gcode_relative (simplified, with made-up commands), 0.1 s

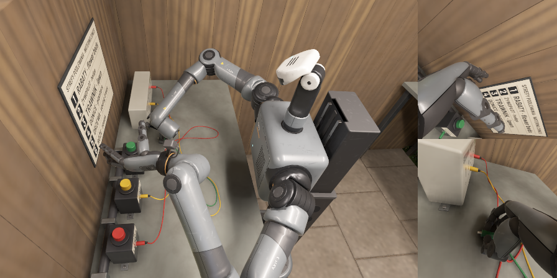R 517 -274 6, 35 -3 -94, -26 -96 -7, 1, tips 16 32 108, 25 55 110, 6 44 64, -13 42 56. L 547 96 415, 53 -85 8, -80 -46 39, 96, tips 17 13 122, 29 -106 123, 6 -107 125, -18 -107 121. Base. Camera 352 567 931, -5 -68 -73, -100 1 6

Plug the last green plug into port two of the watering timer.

T1 G91 G1 X0.2 Y0.3 Z-1.0 A0.0 B0.0 C0.0 S0.0
